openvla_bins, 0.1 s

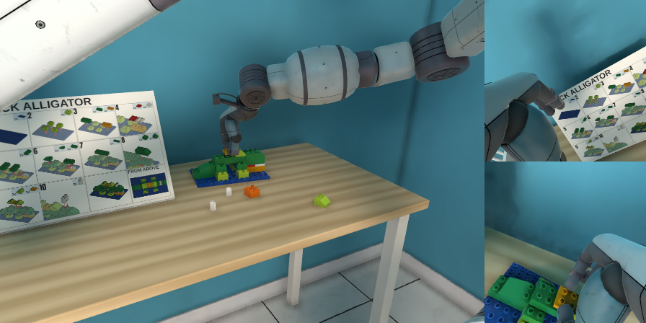R -40 -28 1114, -8 93 35, -28 -36 89, 13, tips 24 34 134, 26 80 136, 8 55 78. L -412 -190 647, -1 93 37, 53 32 -78, 119, tips 21 14 152, 30 -130 154, 6 -130 154. Base. Camera 1199, 1 -93 -37

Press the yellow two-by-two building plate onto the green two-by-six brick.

128 129 129 128 128 128 0 128 128 128 128 128 128 128 128 128 128 128 128 128 128 128 255 128 128 128 128 128 128 128 128 128 128 128 128
